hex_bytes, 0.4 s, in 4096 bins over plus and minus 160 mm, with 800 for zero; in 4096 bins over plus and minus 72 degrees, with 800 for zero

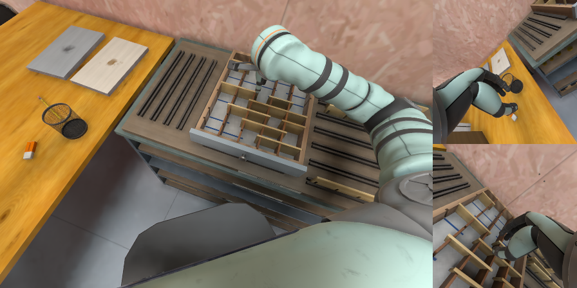R 138 408 397, 0 100 0, 34 0 94, 24, tips 13 21 104, 18 58 106, 3 58 105. L -469 360 158, 1 100 0, -17 0 -99, 25, tips 13 -20 104, 18 -58 105, 3 -58 105. Base. Camera 588, 3 89 45, 100 -4 0

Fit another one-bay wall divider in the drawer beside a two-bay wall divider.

6C18AE81C800800800B17800800800800800800800800800800800800800800800AEE800800800800800800800800800800800800
